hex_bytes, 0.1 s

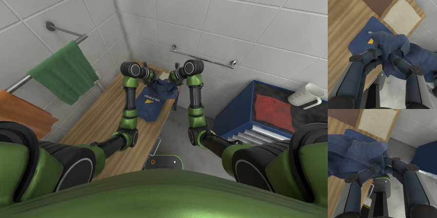R 75 572 499, 2 92 39, 100 -4 4, 3, tips 0 -9 142, 12 10 145, -12 11 146. L -89 573 511, -1 92 40, 98 -7 18, 6, tips 0 19 144, 12 -5 146, -12 -2 146. Base. Head 0 62. Camera 1749, 0 88 47, 100 0 0

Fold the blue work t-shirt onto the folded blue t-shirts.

85579783C7EF7E584AFFF80080080080080080080080080088C7BD8558097F283DFFF800800800800800800800800800800800800800800
